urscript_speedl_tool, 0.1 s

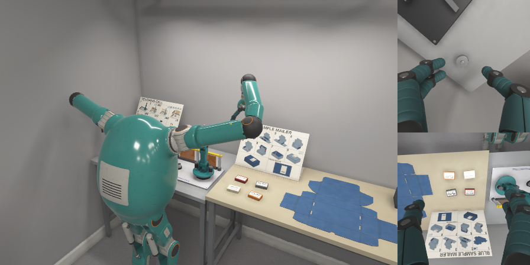R 240 538 1326, -1 100 0, -87 -1 49, 126, tips 0 -75 146, 12 74 147, -12 74 147. L -648 899 1841, 0 100 0, 21 0 -98, 59, tips 0 39 146, 12 -38 146, -12 -38 147. Base. Camera 985, 0 40 92, 100 -1 0

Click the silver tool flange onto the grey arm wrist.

speedl(in_tool([0.000, 0.000, 0.000, 0.00, 0.00, 0.00]), a=5) # right
rq_move(0) # right
set_thumb([0.000, 0.000, 0.000]) # right
set_index([0.000, 0.000, 0.000]) # right
set_middle([0.000, 0.000, 0.000]) # right
speedl(in_tool([-0.047, -0.024, 0.074, -0.05, 0.03, -0.14]), a=5) # left
rq_move(134) # left
set_thumb([0.000, 0.000, 0.000]) # left
set_index([0.000, 0.000, 0.000]) # left
set_middle([0.000, 0.000, 0.000]) # left
set_base([0.000, 0.000, 0.00])
